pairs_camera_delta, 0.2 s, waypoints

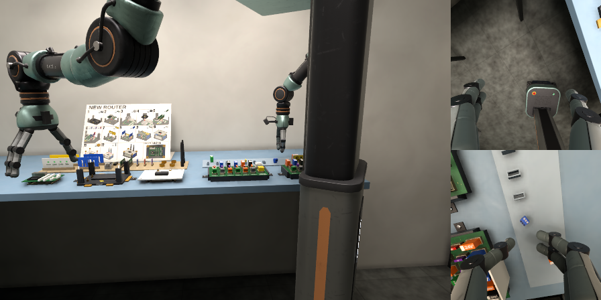R 251 -11 1235, 1 98 22, 10 -22 97, 34, tips 0 -26 146, 12 25 146, -12 25 147. L -456 33 702, 1 98 21, 49 -19 85, 126, tips 0 75 145, 12 -74 147, -12 -74 147. Base. Camera 334, -1 -98 -21

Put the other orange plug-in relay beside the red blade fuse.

R: position x=+36 y=-5 z=+23 rotation rx=+0.6 ry=+26.3 rz=+6.1 grip=+1 thumb thumb_x=+0 thumb_y=+0 thumb_z=+0 index index_x=+0 index_y=+0 index_z=+0 middle middle_x=+0 middle_y=+0 middle_z=+0 | L: position x=+0 y=+0 z=+0 rotation rx=+0.0 ry=+0.0 rz=-0.1 | base forward=+0 left=+0 turn_left=+0.0
